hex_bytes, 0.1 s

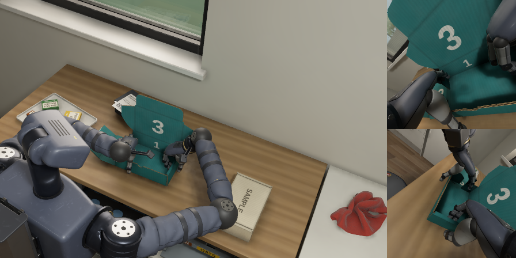R 32 1307 1115, 6 100 -4, -88 7 47, 22, tips 15 27 125, 24 65 125, 6 64 124, -10 40 66, -21 39 60. L -134 1310 1159, 1 99 16, -7 16 -98, 96, tips 15 20 118, 21 -113 119, 1 -118 120, -12 -112 118, -29 -112 97. Base. Camera 2160, 6 70 71, 100 -8 0

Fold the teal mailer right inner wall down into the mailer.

7EB7EC796800800800C5480080080080080E8078008008008008008008008008007D37E373D7C681F8D60008008008008008008008008008008027F07FA800800800800800800
